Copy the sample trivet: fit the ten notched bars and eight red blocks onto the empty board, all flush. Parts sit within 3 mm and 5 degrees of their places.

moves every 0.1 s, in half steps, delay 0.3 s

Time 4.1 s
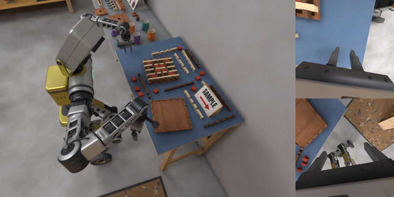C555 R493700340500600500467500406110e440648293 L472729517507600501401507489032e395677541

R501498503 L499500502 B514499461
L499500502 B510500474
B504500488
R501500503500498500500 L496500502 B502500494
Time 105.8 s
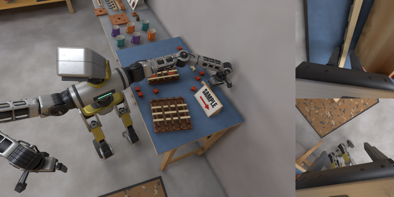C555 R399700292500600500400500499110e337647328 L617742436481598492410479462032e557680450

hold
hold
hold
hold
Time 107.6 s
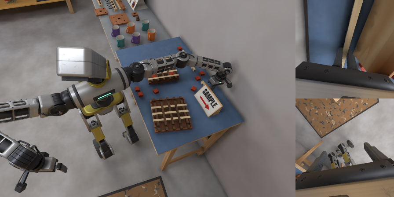C555 R399700292500600500400500499110e337647328 L617742436481598492410479462013e556682450

L500490500
L500472500
L498448499
L498426499
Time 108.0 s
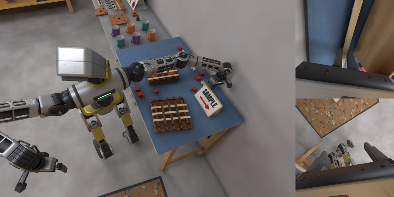C555 R399700292500600500400500499110e337647328 L617742436481598492410479462013e556683450

L497410498500498500500
L493402493501496498500
L488418489501494498500
L490452490
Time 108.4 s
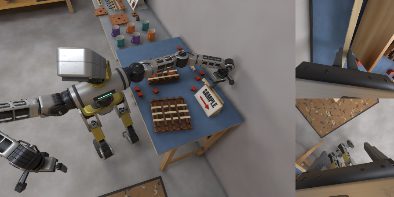C555 R399700292500600500400500499110e337647328 L617729435481598492410479462013e556681451

L491480492500496500500
L492488490500496500500
L491488492500496500500
L493488493500496500500
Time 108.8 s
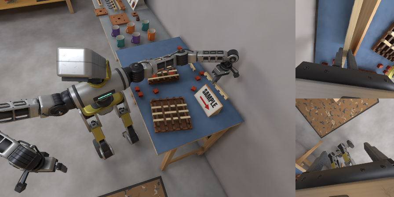C555 R399700292500600500400500499110e337647328 L615716434483598492411481459013e556679451

L493488493501496498500
L491490492501496498500
L490490493500496500500
L490488493500496500500
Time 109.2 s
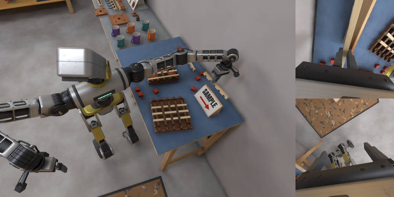C555 R399700292500600500400500499110e337647328 L613713432483598491412481456013e555679453

L492488494498496499500e496494509
L493486493500496500500e497496508
L492486490501496498500e497498505
L483486476502490497500e492500512
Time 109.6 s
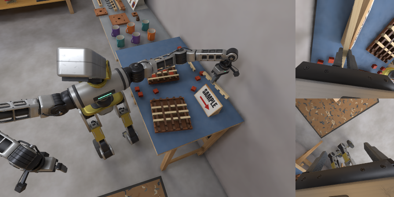C555 R399700292500600500400500499110e337647328 L612711430484598491413482453013e554679454

Re500502500 L468488466503484495500e470428540
L460492463503480495500
L446490444505474493500
L424488409510466490500
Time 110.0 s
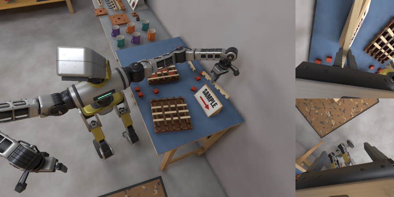C555 R399700292500600500400500499110e337647328 L609708428486599491415484449013e553678456

L400498383512458489500
L388520380511454491500
L404534407509458494500
L427534430506462495500
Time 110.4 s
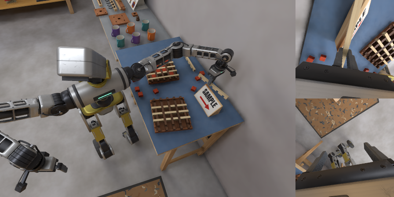C555 R399700292500600500400500499110e337647328 L604709424490599491422486439013e548672464

L427534433508464496500
L425530432508464496500
L425530432509464497500e542568461
L425532432509464497500
